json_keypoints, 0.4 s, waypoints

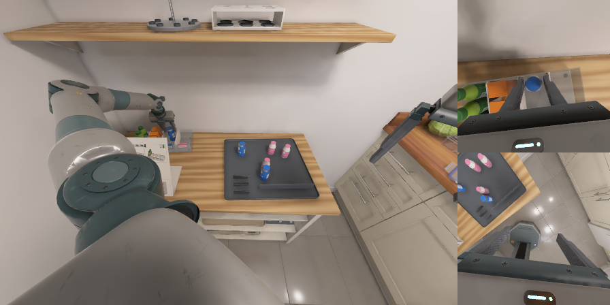R 516 -86 456, 0 0 -100, 0 -100 0, 128. L 398 890 90, 22 26 -94, 76 -65 0, 52. Base. Head 45 47. Camera 111 60 721, 48 48 -73, 71 -71 0
{"right": {"points": [516.0, -85.4, 576.1, 515.8, -11.7, 455.9, 515.7, -159.7, 456.2]}, "left": {"points": [370.9, 859.6, 202.5, 425.1, 866.8, 89.7, 370.5, 913.7, 89.5]}, "base": [0.0, 0.0, 0.000], "head": [0.786, 0.818]}

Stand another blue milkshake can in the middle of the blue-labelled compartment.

{"right": {"points": [515.2, -85.9, 576.4, 515.2, -12.0, 456.3, 515.0, -160.0, 456.4]}, "left": {"points": [394.6, 816.4, 264.5, 447.8, 822.5, 151.3, 393.2, 869.4, 151.0]}, "head": [0.783, 0.817]}
